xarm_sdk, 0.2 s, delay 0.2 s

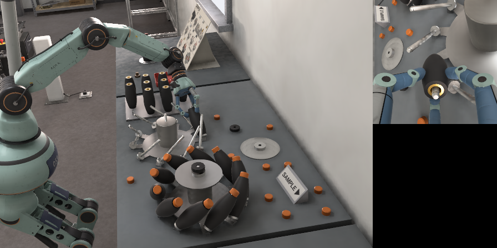R 632 36 92, 25 -66 -71, -51 53 -68, 37, tips 0 -25 146, 23 13 146, -24 14 146. Base. Camera 542 -1419 895, 3 86 -51, 99 -8 -7
arm.set_servo_cartesian([631.6, 35.8, 92.3, -136.3, -11.6, -147.2])
arm.set_gripper_position(219)
arm.move_thumb(0.0, -25.2, 145.6)
arm.move_index(22.9, 13.4, 145.6)
arm.move_middle(-23.6, 13.6, 145.7)
base.move(0.0, 0.0, 0.0)

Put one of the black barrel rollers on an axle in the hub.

arm.set_servo_cartesian([630.7, 37.3, 94.4, -136.2, -11.6, -147.2])
arm.set_gripper_position(251)
arm.move_thumb(0.0, -28.8, 145.9)
arm.move_index(26.1, 15.7, 145.7)
arm.move_middle(-27.1, 15.8, 146.0)
